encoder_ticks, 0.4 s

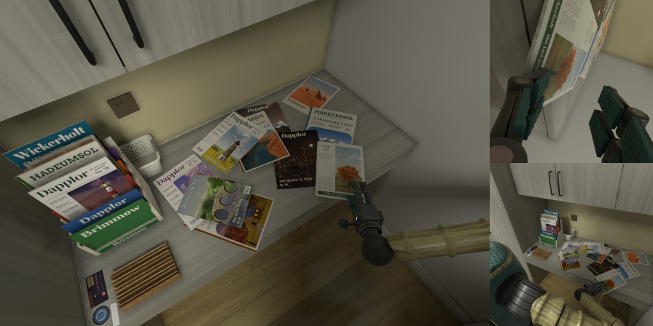R joints 24 70 106 129 -28 89 22, 566 -428 56, 81 -49 -31, 26 -16 95, 56. Torso joints 724. Base. Camera 340 66 909, 52 -20 -83, -46 -89 -7
2325,2845,3257,3510,1724,3058,2294,56,724,0,0,2048

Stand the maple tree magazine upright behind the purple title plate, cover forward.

2265,2780,3197,3422,1470,3163,2363,56,726,0,0,2048
